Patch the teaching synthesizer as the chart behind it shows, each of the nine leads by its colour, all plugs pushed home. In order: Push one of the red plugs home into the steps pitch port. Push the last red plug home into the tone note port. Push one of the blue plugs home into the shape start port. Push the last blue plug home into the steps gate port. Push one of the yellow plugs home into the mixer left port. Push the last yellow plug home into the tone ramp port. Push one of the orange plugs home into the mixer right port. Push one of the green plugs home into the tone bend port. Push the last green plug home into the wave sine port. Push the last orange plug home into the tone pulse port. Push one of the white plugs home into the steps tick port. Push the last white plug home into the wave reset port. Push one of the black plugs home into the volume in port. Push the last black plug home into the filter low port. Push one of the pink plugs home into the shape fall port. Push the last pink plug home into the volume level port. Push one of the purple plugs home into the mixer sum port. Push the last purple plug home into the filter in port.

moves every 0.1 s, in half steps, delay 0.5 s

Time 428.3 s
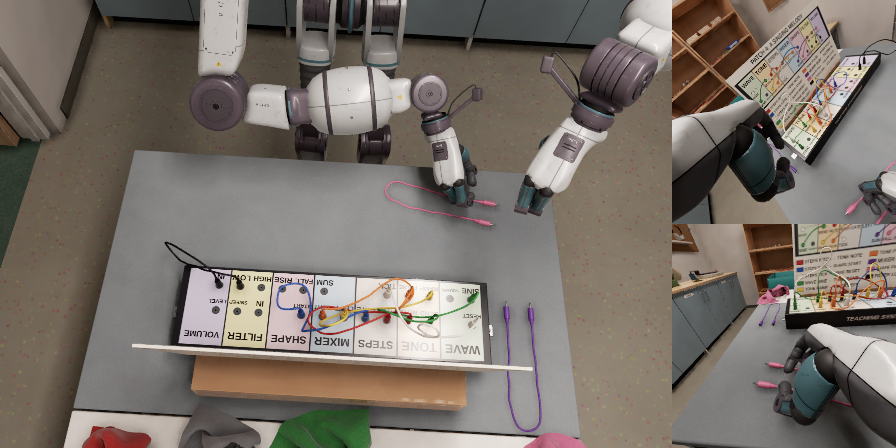C565 R586792409559579484475499403007t524539633i526578635m509554593e445757445 L589727372499600499550502587007t524461633i526422635m509446593e684671477

R531522492500492500500
R542530489498490499500e528498490
R539530489498490499500e526496488
R531526490500492500500e521498494
R519520493e515500498
R511518496500498500500e508500499
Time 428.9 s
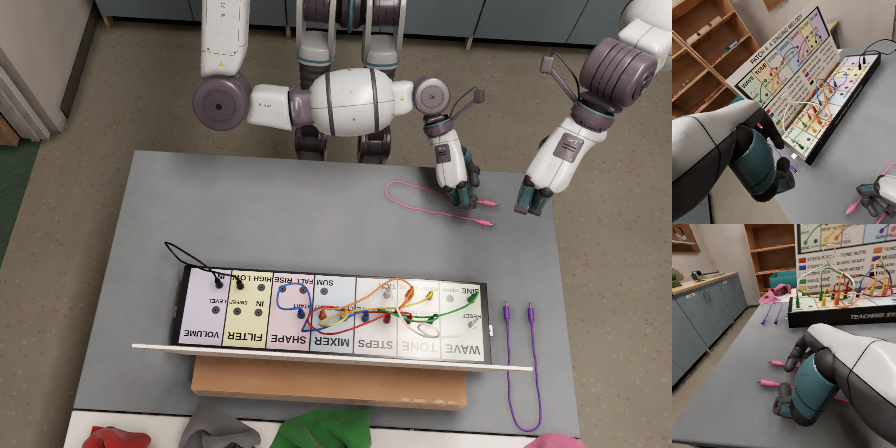C565 R588793408560579485477499403011t524536633i526580635m509554593e446757445 L589727372499600499550502587007t524461633i526422635m509446593e684671477

R506518500
R501516498
R500516500
Rt498499502
hold
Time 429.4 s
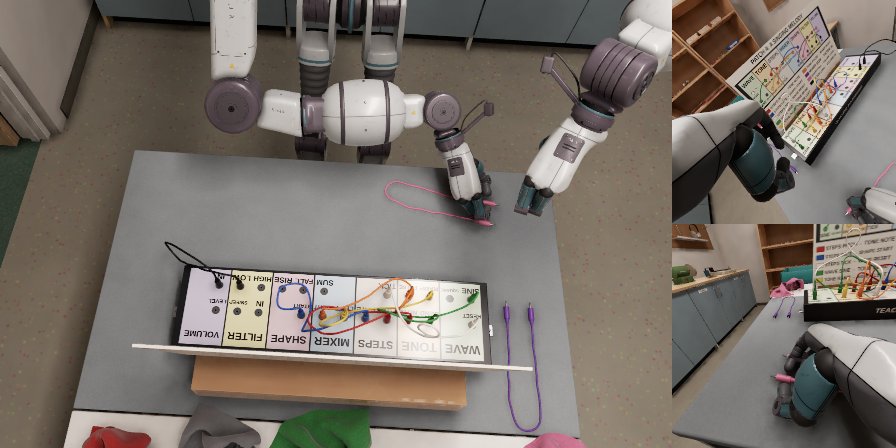C565 R597801406561579489484498401012t525536633i526581635m509554593e453756443 L589728372499600499550501587007t524461633i526422635m509446593e684671477

Rt497499503i499501501
Rt497500502i499499501
R501512498t498503501i500496500
R501510498t498503501i500495500
Ri500495500
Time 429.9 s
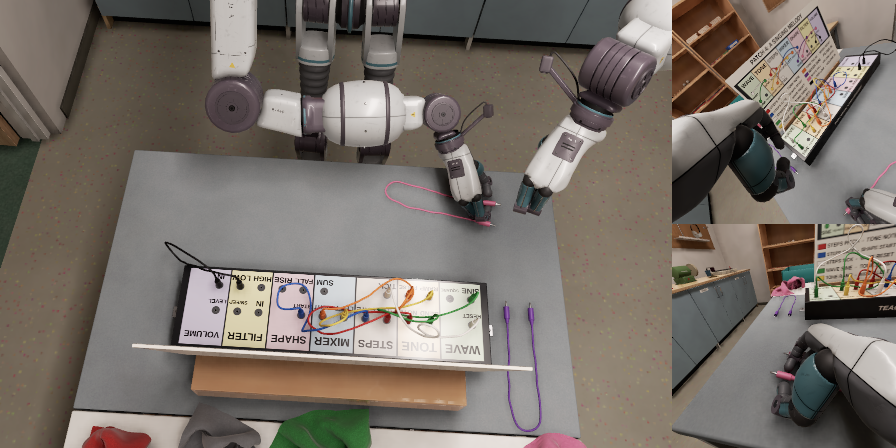C565 R597801406561578489484499401011t526536632i526580635m509554593e453757443 L589728372499600499550502587007t524461633i526422635m509446593e684671477

Rt498502501i500496501
R500510497i500496501
Rt498502501i501495500
Rt498503501i501495500
Rt498504500i501495500
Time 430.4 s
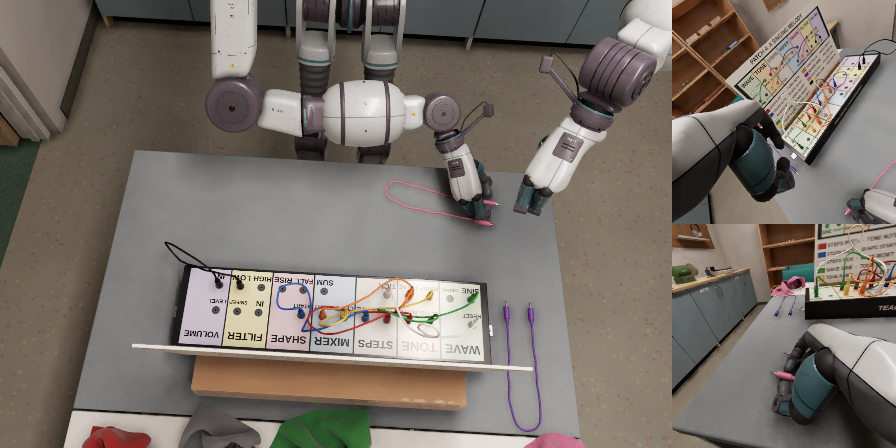C565 R597801407561579489484499401006t526539632i526576635m509554593e453757443 L589728372499600499550502587007t524461633i526422635m509446593e684671477

Ri500498500
Rt498501500i500498499
Rt498503499i500496498m500500497
Rt498506498i501494497m500499496
R500506497i501494497m500500496
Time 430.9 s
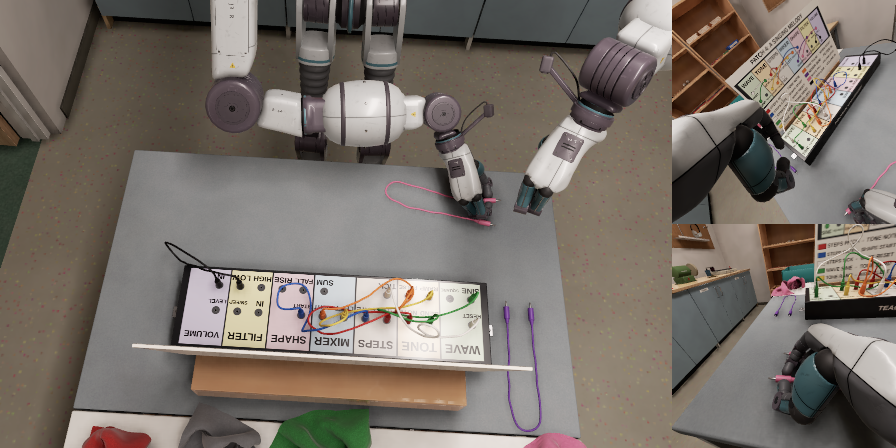C565 R597801407561579489484499401000t527541633i528570636m509554593e453757443 L589727372499600499550502587007t524461633i526422635m509446593e684671477

R498500499i501494497m500500496
R500494497m500500496
R498488499t499506498m500500496
R500484500t500505498i501495498m500500496e498494493
R500480500t500503499i500497499m500500496e498492490
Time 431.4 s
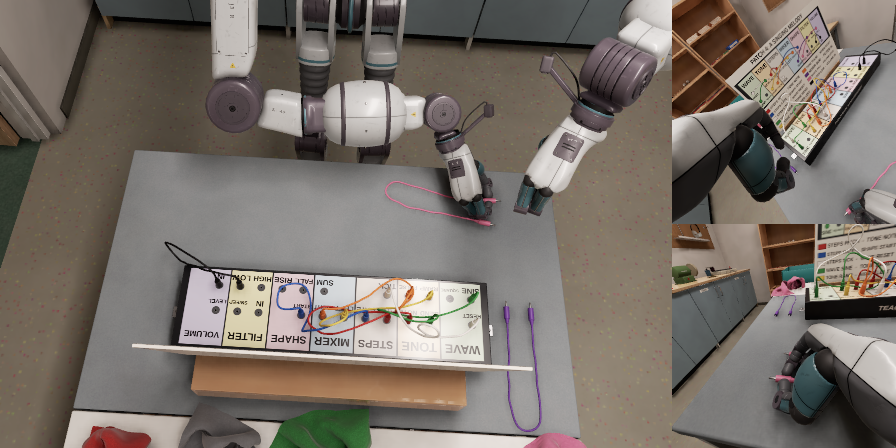C565 R597801407561579489484499401000t527542632i527568635m509554590e453757443 L589727372499600499550502587007t524461633i526422635m509446593e684671477

R500466500i500498499m500501497e498490487
R500454500m500501499e499488486
R500456500e501490487
R502468501m500500501e501492490
R502484501
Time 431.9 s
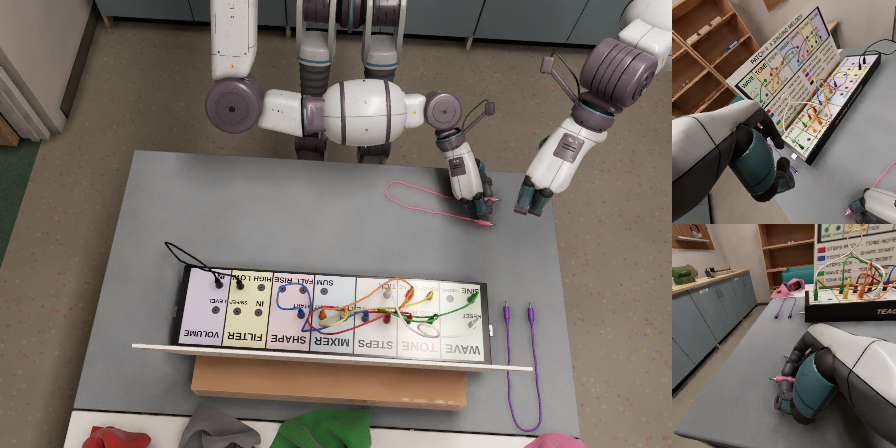C565 R597798406561579489484498401000t525542633i527568635m509554582e453756442 L589727372499600499550502587007t524461633i526422635m509446593e684671477

hold
hold
hold
R494494498500498500500i501496498
R490482494500494503500t501504498m500500499
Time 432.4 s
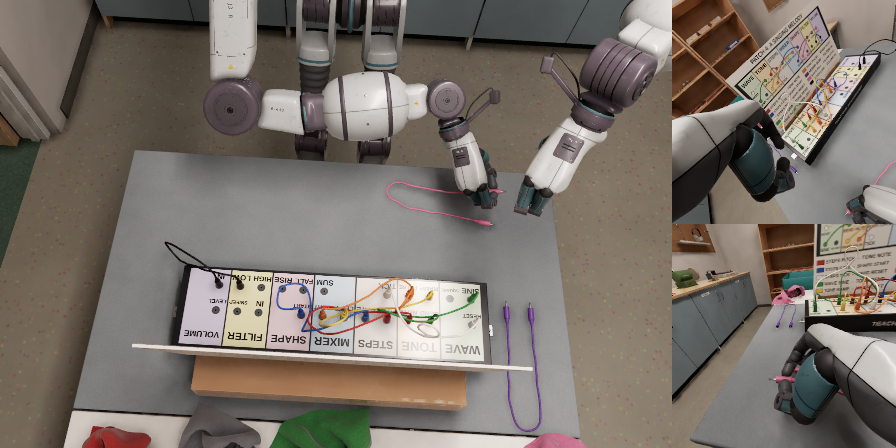C565 R597789406561579489484498401000t525542633i527568635m509555582e453754440 L589728372499600499550502587007t524461633i526422635m509446593e684671477

R481466486501490508500t501505498i501495498m500501498
R472452481501486514500e477456453
R463442475501484520500t500506498m500501498e472440441
R458436471501482523500e469432438
R458440471500480521500t501507497i501494497e468430443 L500500500
R457450473500478521500t501508497e466432448
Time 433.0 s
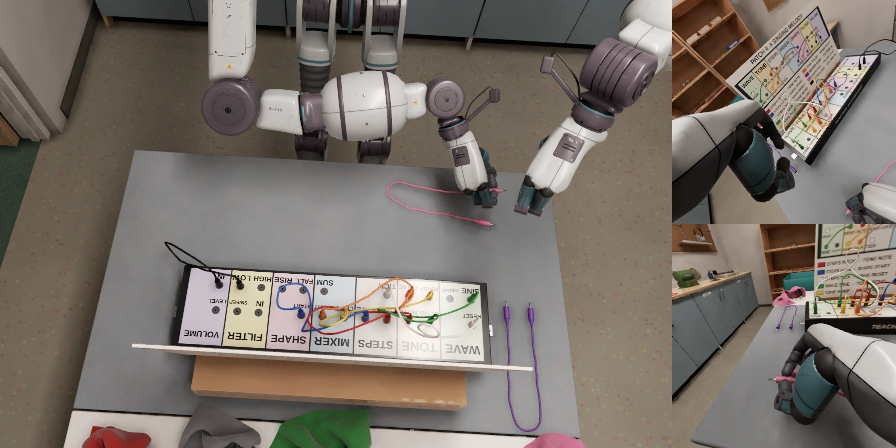C565 R596786405560580490487498401000t525542633i528568635m509555581e451751436 L589727372499600499550502587007t524461633i526422635m509446593e684671477

R458458471500478521500t501509496i501493496e469434454
R458464471500480521500i502492496e469434459
R457474473497480521500t501510495i502491495e468436464
R456480472496478523500
R451488471496476523500i501491496
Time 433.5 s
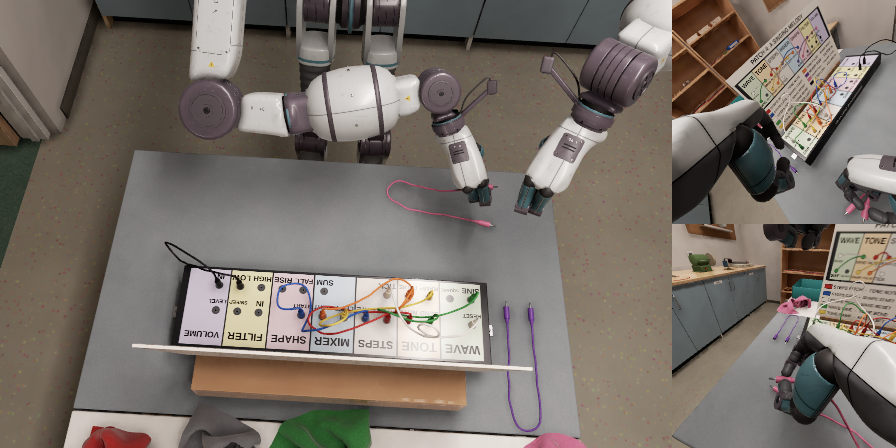C565 R586773400547588497501496400000t525542634i528568635m509556579e444738424 L589727372499600499550502587007t524461633i526422635m509446593e684670477

R450490469493476523500i501490495
R446496468492476525500t501511495e466438478
R446498468490474526500t501510496i502492496m500500499e468436479
R444498467489474525500t501508496e465440485
R447498469487476523500t501507497i501493497e467446489
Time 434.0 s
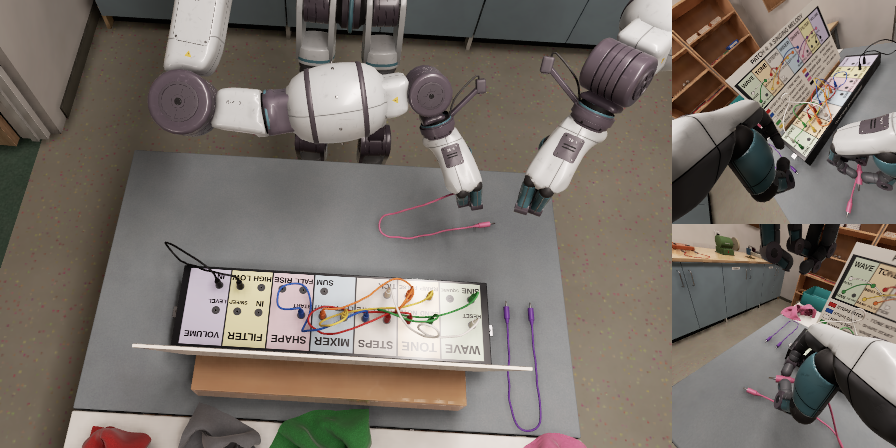C565 R573765392527596502523496403000t525543633i528568635m509556579e434718413 L589728372499600499550502587007t524461633i526422635m509446593e684671477

R446498468487476523500t501508496i501492496 L493506499499500502500
R447498469486474522500t500505497i500495497 L483512495495502503500
R444502470484474521500 L467524492489502504500
R443502471484476521500t501506497e462456501 L451536489483502504500
R441500470483476520500i501496498e462456504 L435546486476502506500
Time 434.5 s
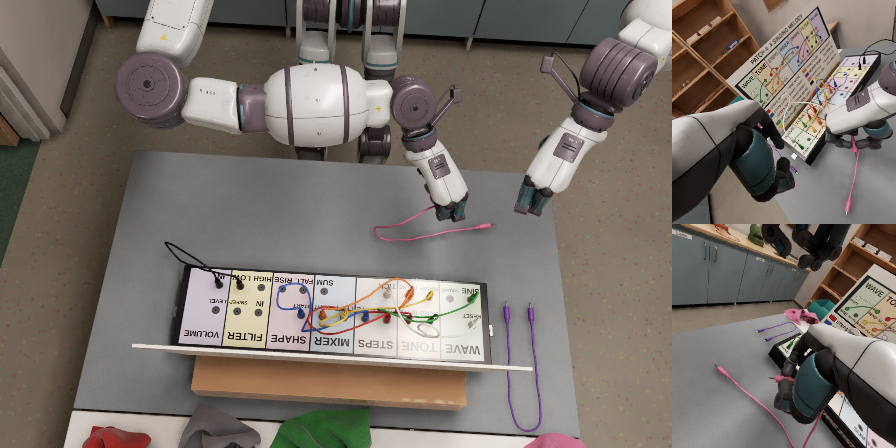C565 R557764383505600496546494411000t525542634i528567636m509556578e425703409 L589727372499600499550502587007t524461633i526422635m509446593e684671477

R443498471481476518500e461460508 L424554484469502505500
R443502471481476518500e458468511 L417560483465502501500
R443502471480476517500e456470514 L411562483462500498500
R442502473478476516500i501495497e454474519 L410564482460498500500
R440500471477476514500i500495498e450476523 L411560483462498501500
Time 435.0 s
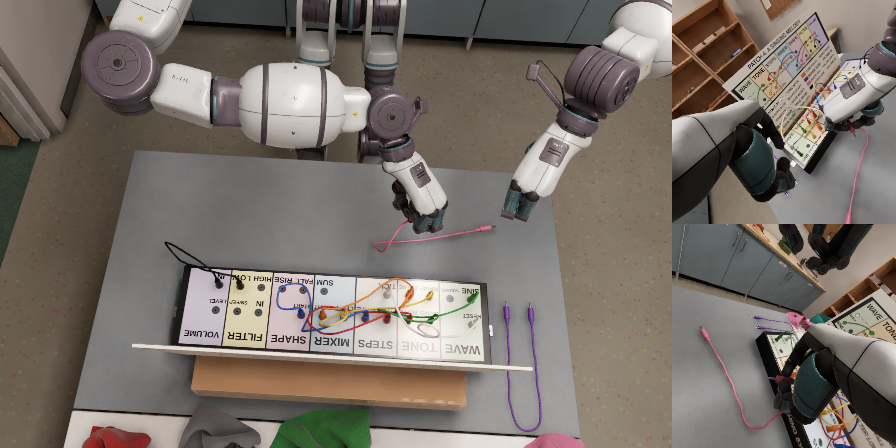C565 R542764374488597480566493425000t525542634i527567636m509556578e415691408 L581733370496599490551511585007t524461633i526422635m509446593e682676473

R442502473478476513500e449480527 L418554487465496501500
R440502471477476511500i501495498e447484530 L430550489467496501500e444616494
R439500473475476510500e446488535 L438544488470494498500e442612499
R439504473475476510500t500507497i501494497e443494540 L443544490471492496500e438604501
R437498471474476509500t500508496i501493496e442496545 L447538488471490493500e436596500
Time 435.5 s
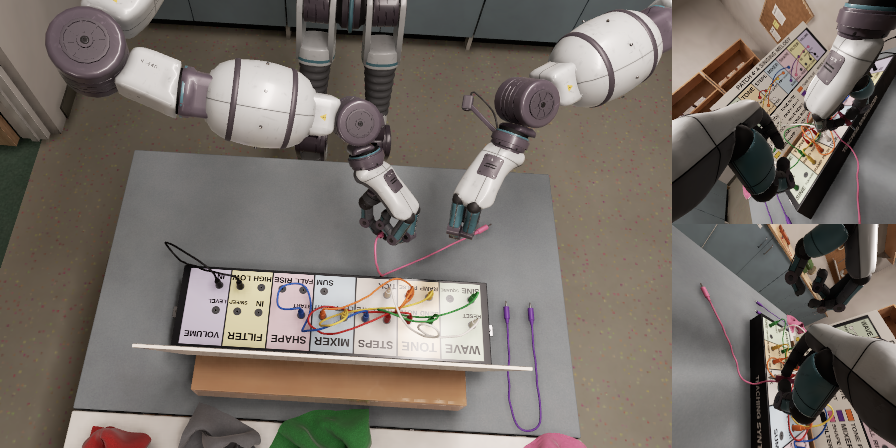C565 R528764366480590460581492442000t525542634i528567636m509556578e406684412 L561747364495593463551535579007t524461633i526422635m509446593e676693465

R437496471475476507500t501509496i502492496e441498549 L451534492473488492500e435588501
R439498473476476506500t501510495i502491495e442506553 L457532494475486492500
R441494470475478504500t501511495e445510556 L463524494477484490500
R449500476477480501500i501490494e454518553 L467524495478482489500
R458510481483484501500 L471524496479484487500
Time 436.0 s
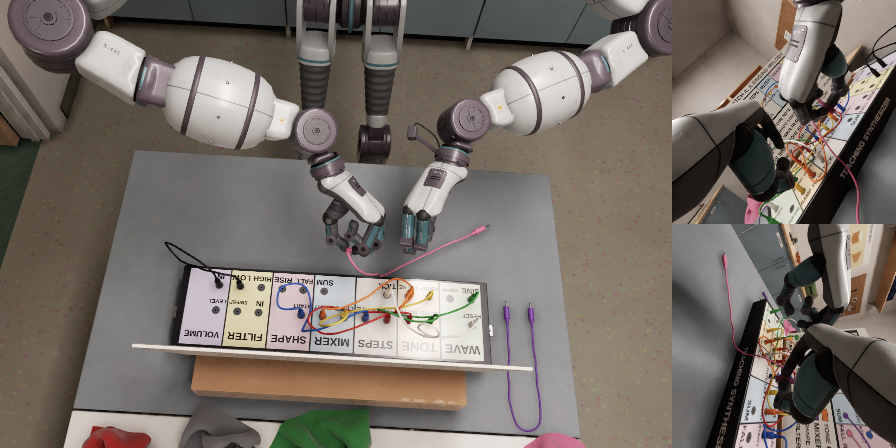C565 R511763357484574435594491466000t525542633i527567636m509556578e388680422 L541760359498578437548556567007t524461633i526422635m509446593e658726461

R466520484486488501500 L479516497484488491500
R475528486489490501500t501509496i502492496 L489508498490490494500
R484546494494494500500i502493496 L494504500
R494554498496498499500t501508497
R498548499t501508496 L500500500
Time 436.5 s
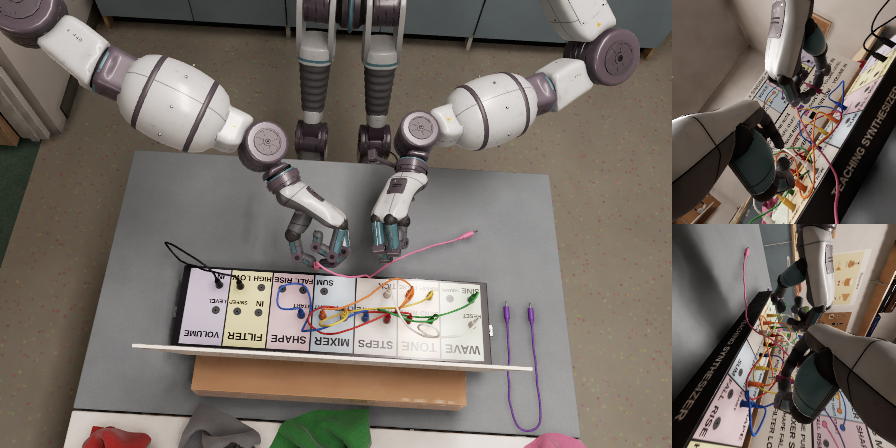C565 R496762349496558419599489487000t525542633i527567636m509556578e376683435 L532766357513563423544566561007t524461633i526422635m509446593e642744462

R500536500i500493496
R500516500t500506497i500494497
Ri500495497
hold
hold
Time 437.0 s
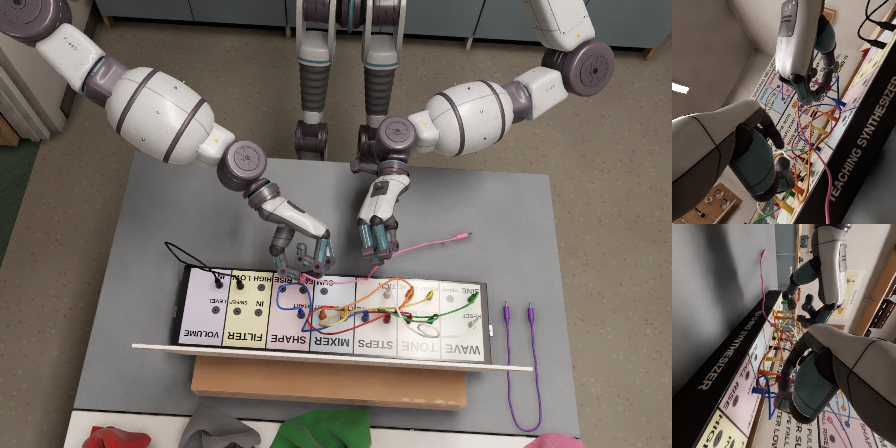C565 R492771346501553415599489494000t526542634i528567636m509556578e374693441 L529767356520557420544568559007t524461633i526422635m509446593e637747462

R500508503496500502500
R499514502495500503500e503512503
R499520502495500503500e505516504
R501518498e505518504
R502520501497500500500e503520505
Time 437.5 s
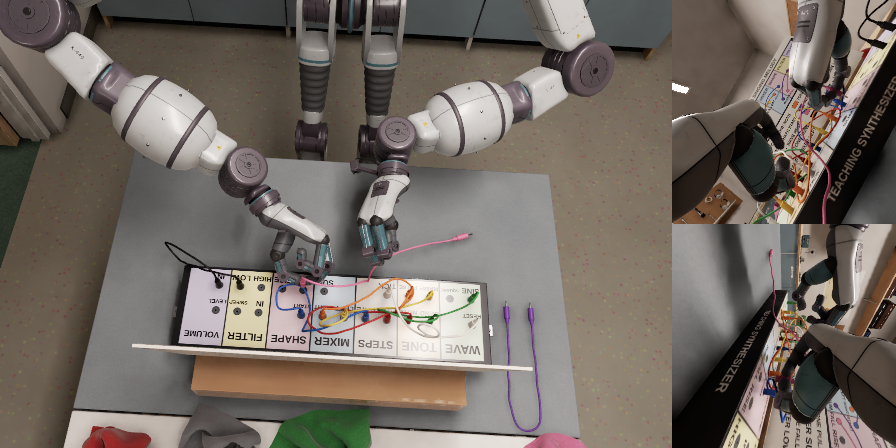C565 R492775346501552415599489494000t526542634i527567636m509556578e375698442 L530768356520557420544568559007t524461633i526422635m509446593e637747462

R500514500
R500508500t500506498i501494497
Rt500507497i501493496
Rt501508497i502492496
Rt501509496i502491495
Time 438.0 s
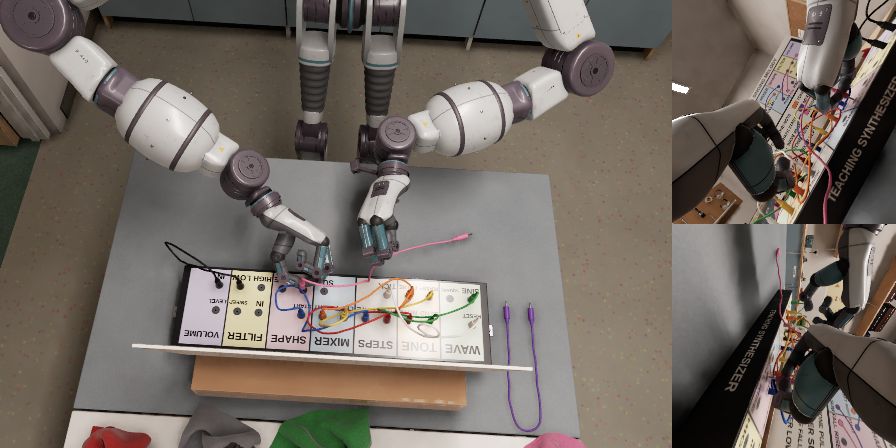C565 R492779346500549413599490494000t526542634i527567636m509556578e375701443 L530767356520557420544568559007t524461633i526422635m509446593e637747462

Rt502510496i502490495
Rt502511495i502489494
hold
hold
hold
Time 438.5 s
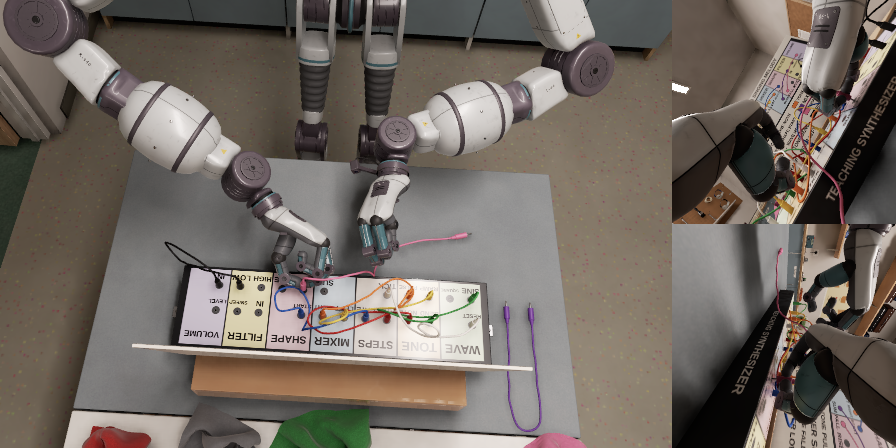C565 R492780346500548412599490494000t524543633i527568636m509556578e376703444 L530768356520557420544567559007t524461633i526422635m509446593e637747462

hold
hold
hold
R496504499t502513494i501487493
R493506499t502514493i501486491
